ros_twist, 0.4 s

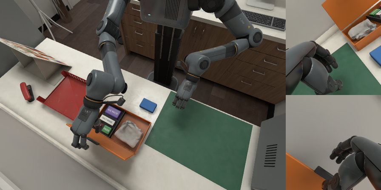R 834 -40 279, 34 -3 -94, 94 -8 34, 52, tips 17 13 124, 27 80 125, 6 81 125, -13 40 67. L 498 227 128, 18 -2 -98, -98 9 -18, 27, tips 17 -25 123, 25 -68 124, 6 -69 125, -15 -69 121. Base. Camera 829 201 800, -40 -22 -89, -38 92 -5

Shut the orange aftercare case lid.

right_twist: {linear: {x: -0.031, y: 0.003, z: -0.085}, angular: {x: 0.00, y: 0.00, z: 0.00}}
right_gripper: {position: 0.052}
right_thumb: {thumb_x: 0.000, thumb_y: 0.000, thumb_z: 0.000}
right_index: {index_x: 0.000, index_y: 0.000, index_z: 0.000}
right_middle: {middle_x: 0.000, middle_y: 0.000, middle_z: 0.000}
right_ring: {ring_x: 0.000, ring_y: 0.000, ring_z: 0.000}
left_twist: {linear: {x: 0.000, y: 0.000, z: 0.000}, angular: {x: 0.00, y: 0.00, z: 0.00}}
left_gripper: {position: 0.027}
left_thumb: {thumb_x: 0.000, thumb_y: 0.000, thumb_z: 0.000}
left_index: {index_x: 0.000, index_y: 0.000, index_z: 0.000}
left_middle: {middle_x: 0.000, middle_y: 0.000, middle_z: 0.000}
left_ring: {ring_x: 0.000, ring_y: 0.000, ring_z: 0.000}
cmd_vel: {linear: {x: 0.000, y: 0.000}, angular: {z: 0.000}}
